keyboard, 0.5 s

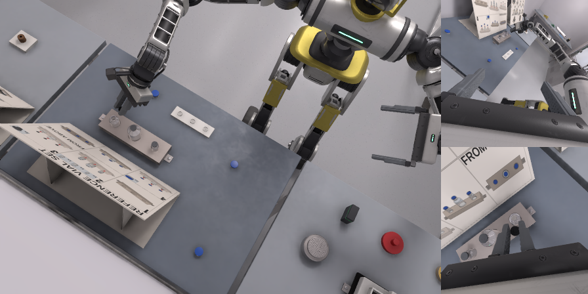R -184 989 504, -46 83 -31, -55 0 83, 17. L 484 748 353, -84 45 31, 15 -36 92, 110. Base. Camera 1088, 11 92 37, 99 -12 0

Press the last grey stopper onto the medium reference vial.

R> a22 f6 s15 x3
